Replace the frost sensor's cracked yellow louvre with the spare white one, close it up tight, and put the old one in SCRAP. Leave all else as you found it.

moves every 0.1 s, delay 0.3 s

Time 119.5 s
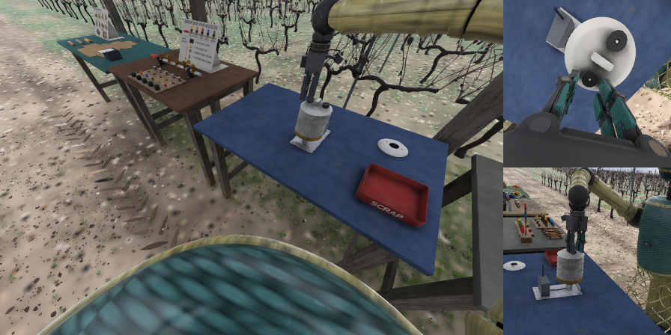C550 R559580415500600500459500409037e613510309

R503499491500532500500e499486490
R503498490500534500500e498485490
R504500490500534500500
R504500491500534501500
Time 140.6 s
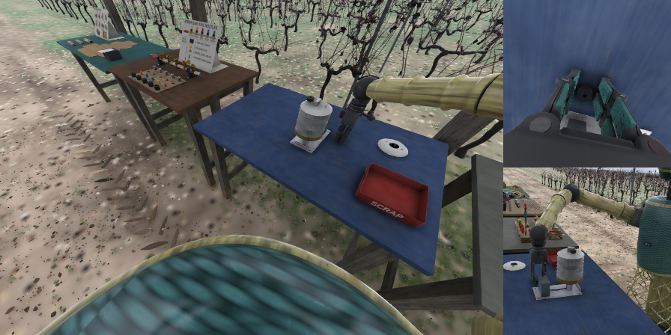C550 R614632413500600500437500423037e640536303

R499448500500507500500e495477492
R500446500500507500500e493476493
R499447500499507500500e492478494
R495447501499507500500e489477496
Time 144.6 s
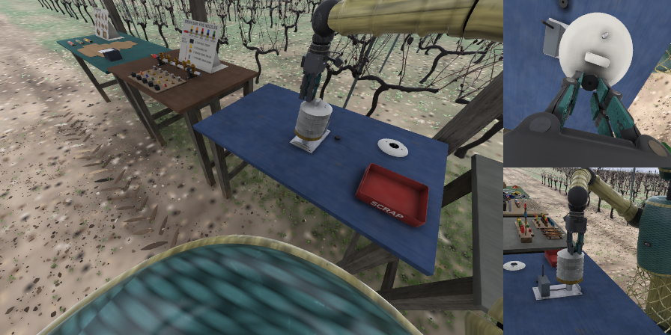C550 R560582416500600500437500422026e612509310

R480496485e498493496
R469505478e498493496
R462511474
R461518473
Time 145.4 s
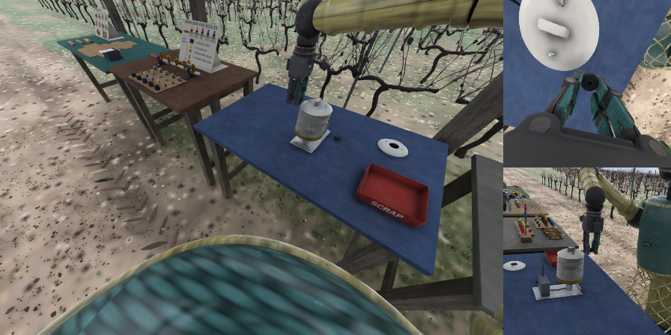C550 R543582405501600501437501422026e609503307

R491550494e498517513
R495551497e499519514
R498551499e499521514
R500550499e499522513
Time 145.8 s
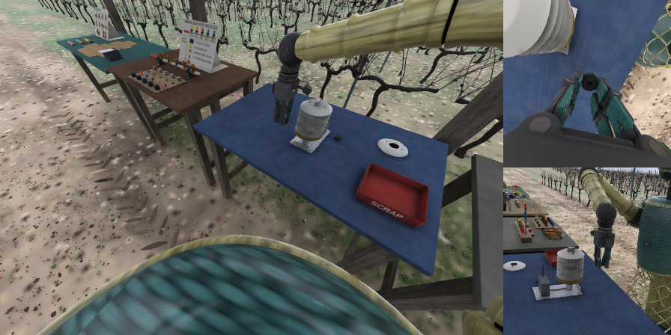C550 R533600398500600500437500422026e607507311

R500546499e498520512
R500534500e498516510
R500524500
R500513500
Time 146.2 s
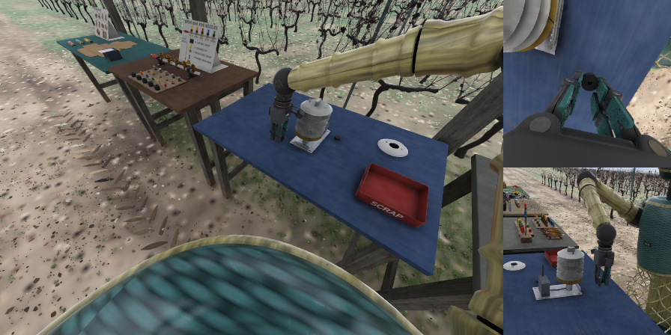C550 R532622397500600500437500422026e606516317

R500508500
hold
R500501500
hold
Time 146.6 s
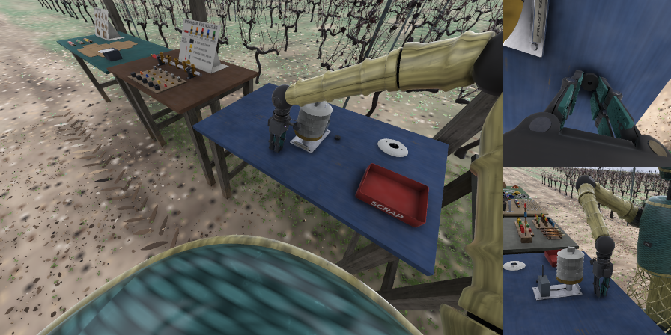C550 R532634397500600500437500422026e605521320

hold
hold
R500500500500500500511
hold
hold
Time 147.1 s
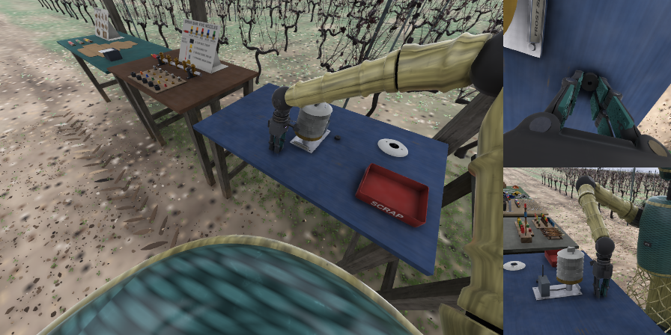C550 R532635397500600500437500422026e605521321

hold
R499498500
R499489500
R500478500500502500490
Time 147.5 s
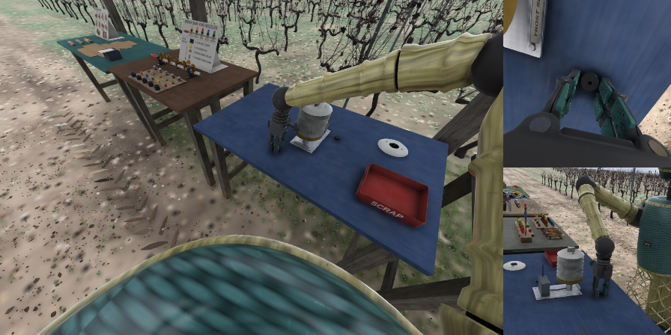C550 R532635397500600500437500422037e605522321

R500466499500509500500e501482490
R500458499500517500500e499476487
R500452500500522500500e495471485
R500448500500525500500e492468483
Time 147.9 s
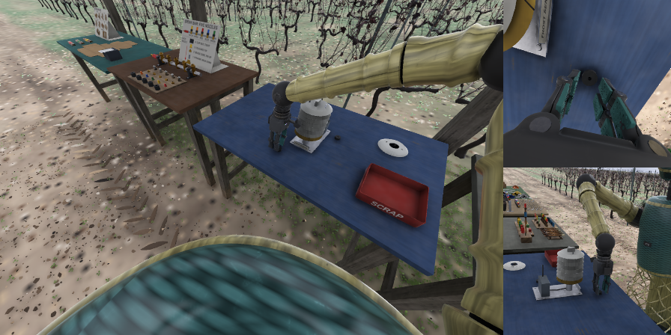C550 R532629397500600500435500424030e605519319

R500446500500527500500e491468482
R501446500499528500500e489469482
R504448502499529500500e489470481
R510450504500530500500e491472481
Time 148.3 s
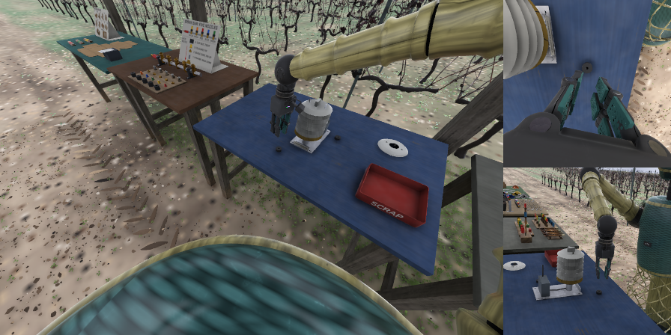C550 R532608397500600501413500450027e603507313

R520457506500531500500e495477482
R529465509500532500500e498482484
R539477512500532500500e502488487
R545485515500531500500e505493491
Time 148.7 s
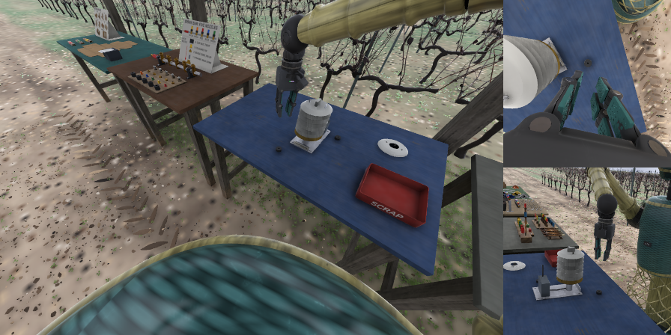C550 R535585398500600500400500492027e599494304

R549492516500529500500e507498494
R549498515500527500500e507501497
R541504512500522499500e506503500
R530508509500516499500
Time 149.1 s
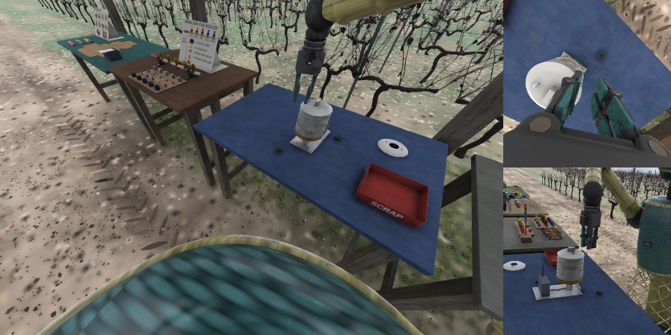C550 R552576404499600500408499539027e600488298

R516514505500508499500
R506518502
R501515501500500500500
R499509500
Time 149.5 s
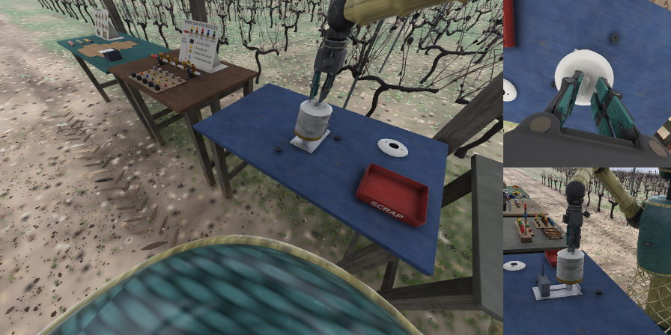C550 R568578408500600500423500564027e603489298

R499504499
R499501499500500500474
R500500500
hold
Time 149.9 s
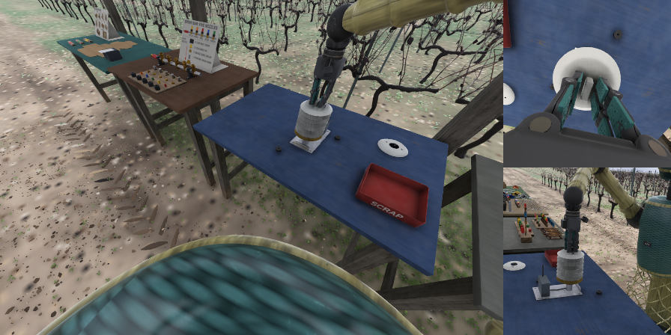C550 R569584408500600500424500565027e603491299

hold
R499498500
R499489500
R500479500
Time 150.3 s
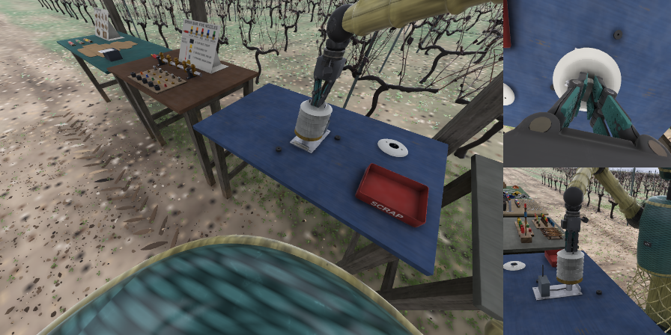C550 R569584409500600500424500565012e604491300

R500474500e499494494
R499475500e499494494
R499485500e499496497
Re500499499
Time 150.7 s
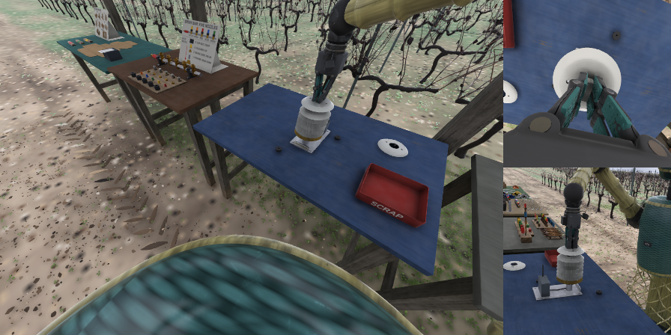C550 R569578409500600500424500565012e603490298

R500500500
hold
hold
hold
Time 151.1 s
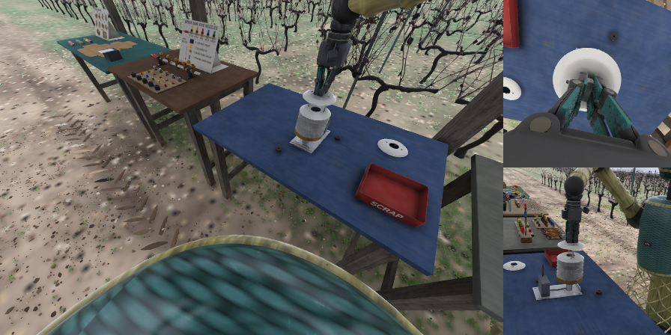C550 R569573409500600500424500565012e603488297

hold
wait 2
R496500490
R491500478
R486498464e505482476
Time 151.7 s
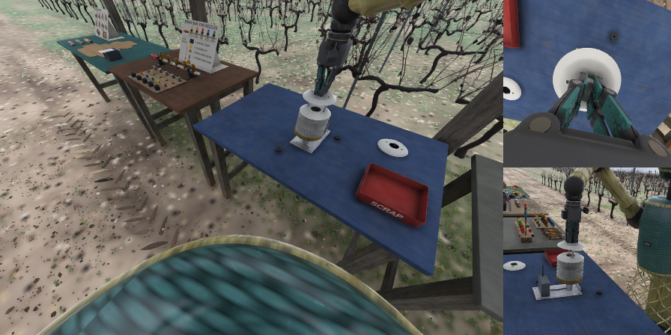C550 R569573409500600500424500565012e603488297

R482498455e506479471
R481503452500500500500e505479470
R481508453e503482473
R482517457e502488480
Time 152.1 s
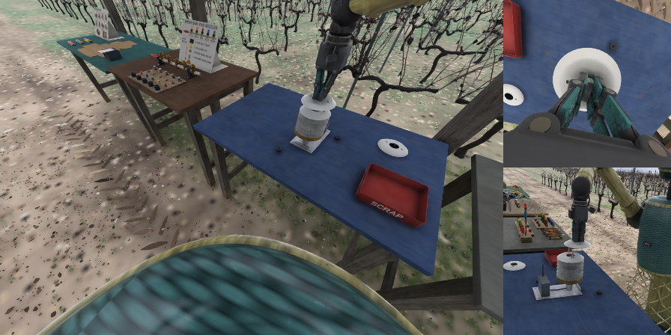C550 R564573397500600500424500565012e604483291

R485528462e502493488
R489539473e501500499
R493546483e499506510
R496550492e498511518
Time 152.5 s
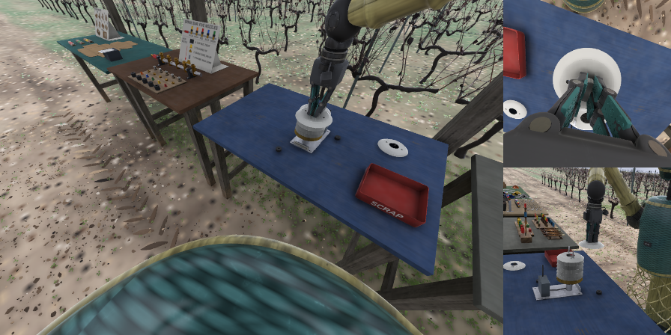C550 R557578378500600501424500565012e605475279

R499551497e497514522
R500551499e496516524
R500551500e495517525
R500549500e494517525
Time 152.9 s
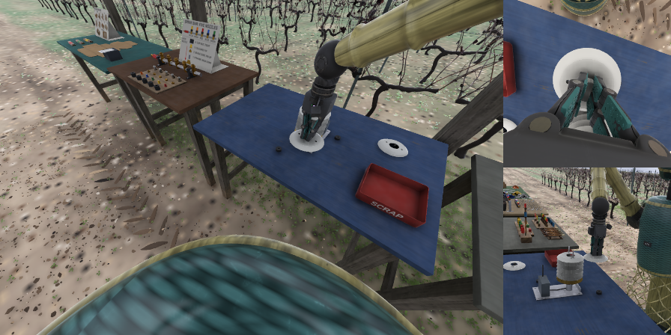C550 R554599372500600500424500565012e605477282

R499545500e493517523
R500534499e494513517
R500523499e496509512
R500513499e497505507
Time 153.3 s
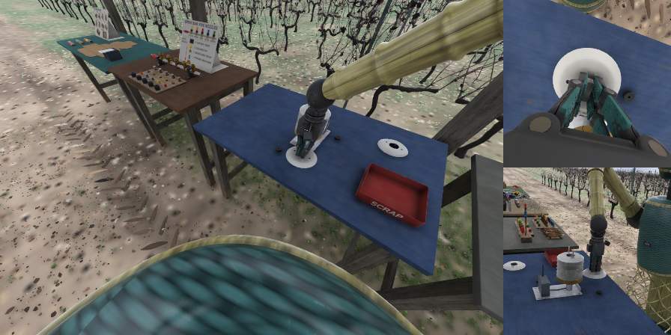C550 R554621372500600500424500565012e603485293

R500508500e498504504
R500503500e499502502
hold
hold
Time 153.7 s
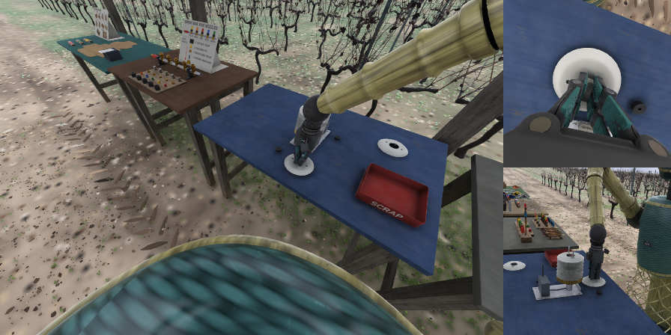C550 R554630372500600500424500565012e601489299

hold
hold
R500500500500500500519
hold
hold
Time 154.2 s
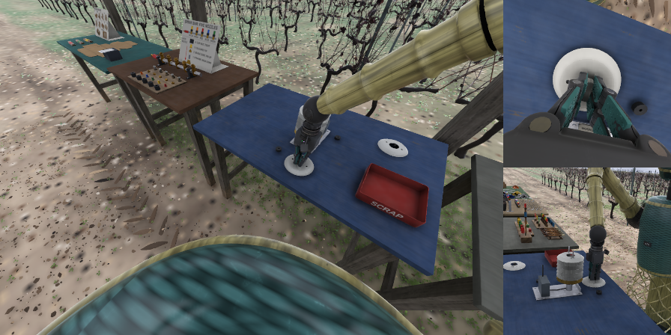C550 R554631372500600500424500565012e601489299

hold
R499494500
R499485500
R500476501501503502522
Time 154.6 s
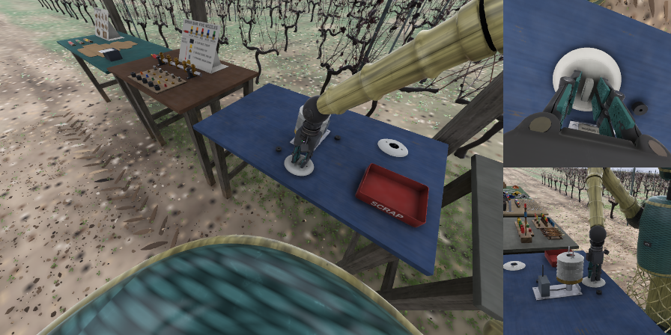C550 R554631372500600500424500565031e601490299

R500470502501509505500e515491481
R501468504502516509500e522493478
R501468506503520512500e525494476
R500467507503522513500e524493475
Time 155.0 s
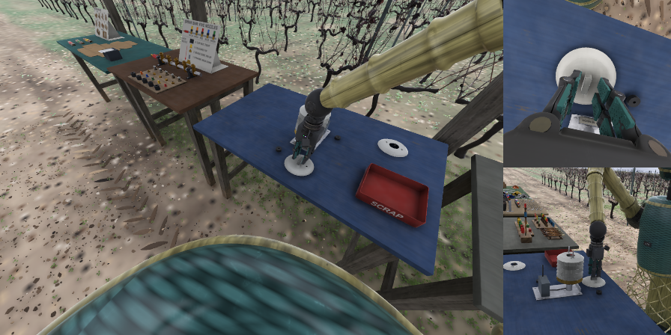C550 R554623372498600501426498567039e602487296

R500466507503523514500e522493474
R500467507503523514500e520493474
R501467507504523514500e517493473
R501468508504523513500e514493475
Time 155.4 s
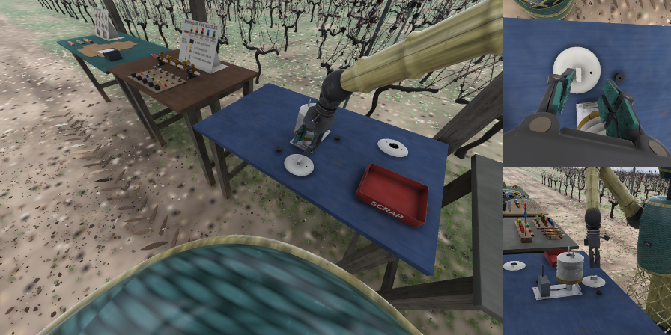C550 R554609375482598508451484586053e611484286

R501469510503523513500
R501472513503523514500
R502475515504523514500
R503479517504523514500
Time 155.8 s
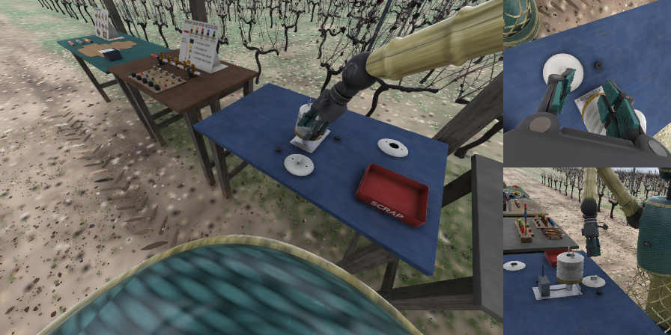C550 R554595378468592522488473595053e618480275

R503482519504523513500
R503486522503523513500
R504489525503523514500
R505492527504523513500
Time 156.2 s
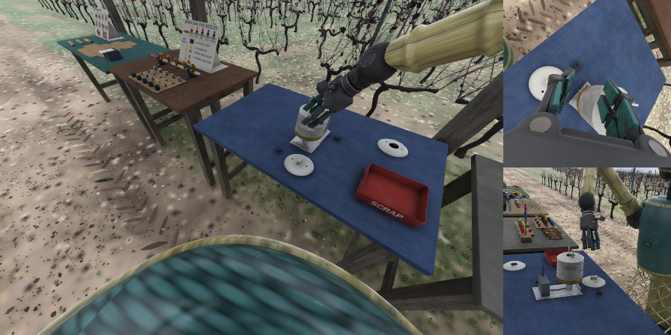C550 R556585385460583539527469591053e620477268

R506495527504521512500
R503500522503516509500
R502508513502509505500
R501511505501504502500
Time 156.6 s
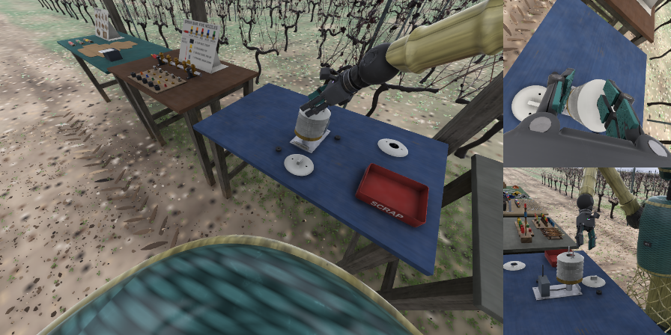C550 R557580395461573556561474575053e616475268

R500509501
R499505500
hold
R500501500
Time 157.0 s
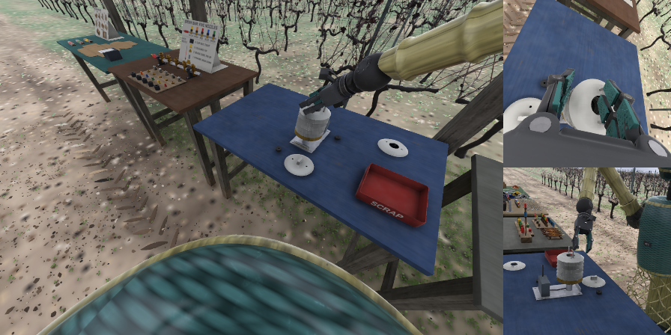C550 R558583400464569562572478566053e614476272

hold
hold
hold
R500507501
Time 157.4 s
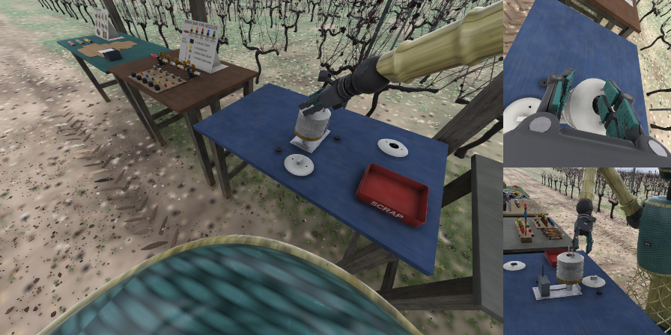C550 R559585400464569563572478566053e615477272

R501513503
R501514503
R501509502
R500504500
hold
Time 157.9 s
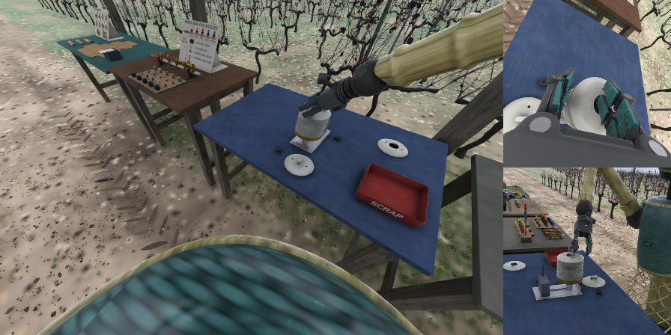C550 R559587401464569563571477566053e615478274

R500500500
R500500500500500500485
hold
hold
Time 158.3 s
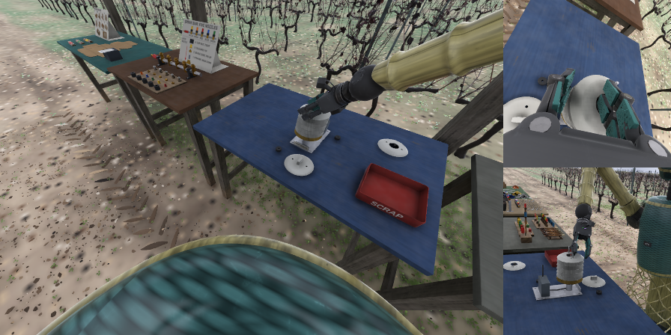C550 R559590402464569563571478566053e616479276

hold
R500499500
R500495500
R500489500
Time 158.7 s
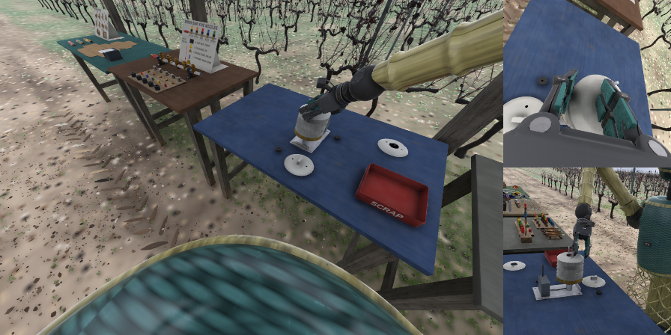C550 R559590401464569563571478566043e616479276

R499479500
R499470500e496489486
R499470499e497489485
R500475499
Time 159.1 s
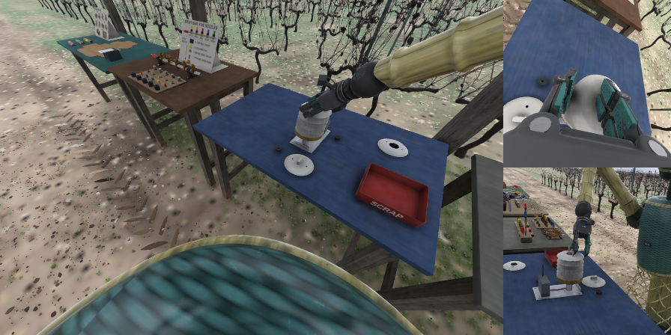C550 R559587401464569563571478566043e616479275

R500487500
hold
R500500501
hold
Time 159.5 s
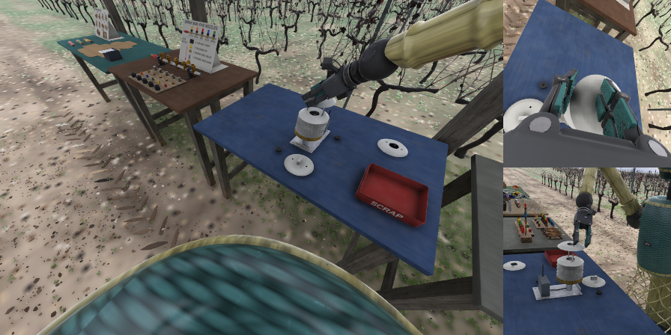C550 R559575401464569563571478566043e614474269

hold
hold
R510500494
R521500487500499500500
R534499480500498500500
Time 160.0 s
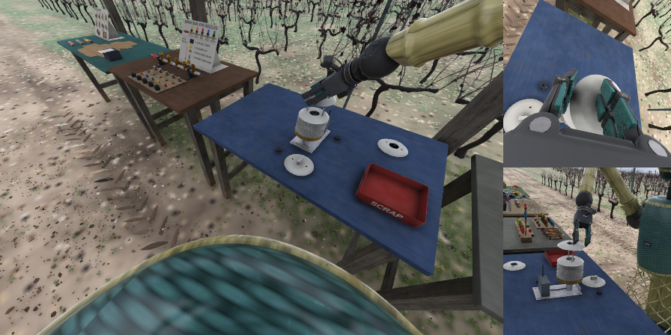C550 R559575401464569563571478566043e614474268

R543500476500497500500
R545501474500497500500
R545505473500497500500e541519466
R542513475500497500500e541523470
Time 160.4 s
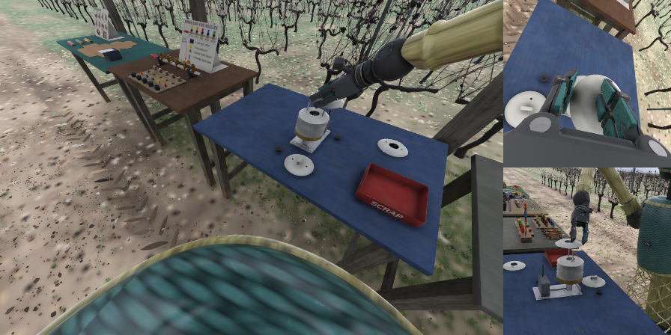C550 R567575397463569562571477567043e621475262

R539524478499496500500e538527478
R530536484499496499500e533529490
R519545489500497499500
R509550494500497500500
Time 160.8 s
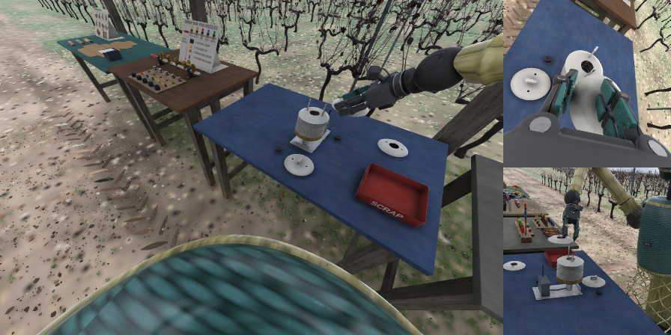C550 R587578385460568561568477570043e640484248

R503553497500497500500
R501553499500498500500
R500553500500498500500
R499551500500497500500
